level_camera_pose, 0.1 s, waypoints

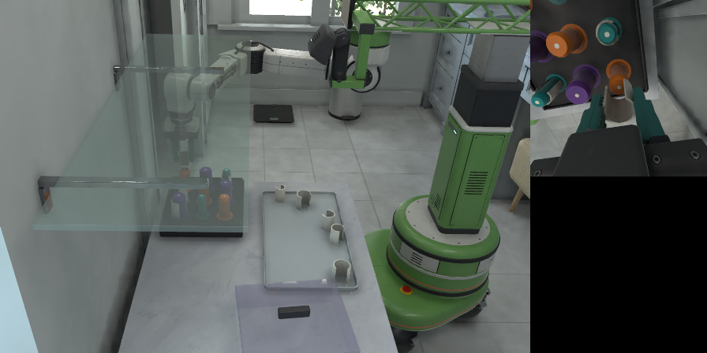R -223 777 1359, 0 100 -1, -100 0 0, 36. Base. Camera 929, 1 53 85, 100 -3 0
R444694590500600499400500500036 B500500500

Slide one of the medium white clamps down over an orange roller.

R444697590500600500400500499027
